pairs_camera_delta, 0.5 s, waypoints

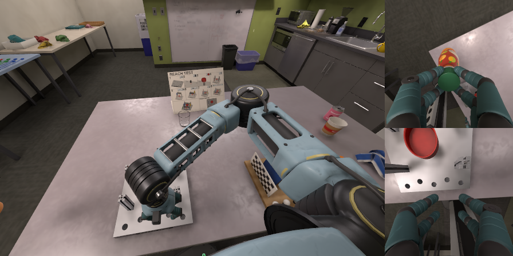R -87 256 426, 0 71 71, 100 -7 7, 36, tips 19 -26 131, 19 26 131, -19 26 131, -19 -26 131. L -612 117 269, 0 71 71, 28 -68 68, 16, tips 19 16 130, 19 -16 130, -19 -13 130, -19 12 130. Base. Camera 1421, 0 -71 -70

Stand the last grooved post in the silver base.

R: position x=+0 y=+0 z=+0 grip=+1 thumb thumb_x=+0 thumb_y=+0 thumb_z=+0 index index_x=+0 index_y=+0 index_z=+0 middle middle_x=+0 middle_y=-1 middle_z=-1 ring ring_x=+0 ring_y=+0 ring_z=+0 | L: position x=+0 y=-1 z=-1 grip=-15 thumb thumb_x=-1 thumb_y=-25 thumb_z=-13 index index_x=+6 index_y=+36 index_z=-24 middle middle_x=+7 middle_y=+28 middle_z=-17 ring ring_x=+7 ring_y=-29 ring_z=-18 | base forward=-11 left=+19 turn_left=-0.9
